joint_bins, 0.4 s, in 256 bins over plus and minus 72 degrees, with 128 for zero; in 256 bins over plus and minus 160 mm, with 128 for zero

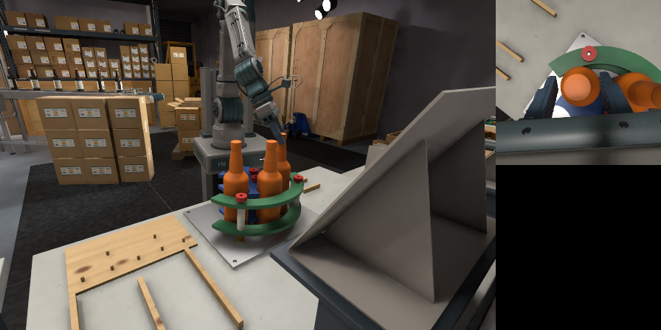R joints -4 0 -11 136 46 38 -97, 430 57 269, 29 41 -87, 82 -57 0, 50. Torso joints 562. Base. Camera 1098 -338 470, -86 36 -36, 38 93 2

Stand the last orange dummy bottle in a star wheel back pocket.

129 125 128 127 123 131 132 115 128 128 128 128
